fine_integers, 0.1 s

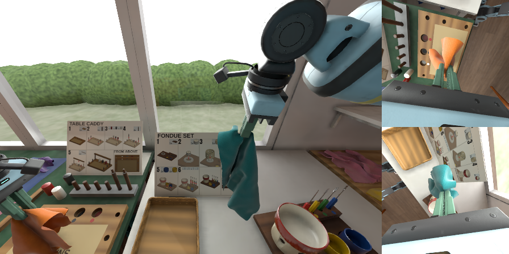R 477 -141 408, 25 0 -97, 95 -18 25, 2. L 369 410 244, -1 0 -100, -100 3 1, 9. Base. Head 0 29. Camera 193 0 576, 88 0 -48, 0 -100 0
47692,-14107,40826,22716,19024,2845,180,36855,41013,24435,21821,-22530,-101,868,0,0,0,1,4993

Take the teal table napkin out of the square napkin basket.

45923,-14010,40533,22786,19253,2572,0,36853,41012,24440,21825,-22528,-98,464,-2,-10,0,25,4999
